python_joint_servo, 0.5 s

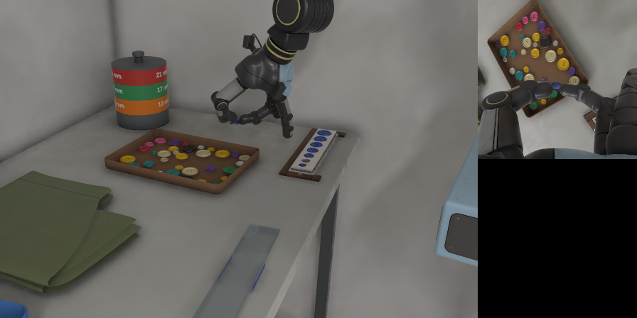R joints 7 18 4 137 14 -5 105, 627 -36 102, 50 -3 -86, -48 -84 -25, 9, tips 0 -19 158, 30 117 164, 0 14 160, -30 116 164. Torso joints 436. Base. Camera 108 836 479, 46 -78 -42, -86 -51 0
arm.servo_j([0.127, 0.308, 0.072, 2.391, 0.250, -0.089, 1.829])
arm.gripper.move(0.009)
arm.move_thumb(0.000, -0.019, 0.158)
arm.move_index(0.030, 0.117, 0.164)
arm.move_middle(0.000, 0.014, 0.160)
arm.move_ring(-0.030, 0.116, 0.164)
torso.move(0.436)
base.move(0.000, 0.000, 0.000)

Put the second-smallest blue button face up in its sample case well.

arm.servo_j([-0.085, 0.247, -0.245, 2.402, 0.212, 0.278, 2.063])
arm.gripper.move(0.007)
arm.move_thumb(0.000, -0.019, 0.157)
arm.move_index(0.030, 0.120, 0.161)
arm.move_middle(0.000, 0.012, 0.159)
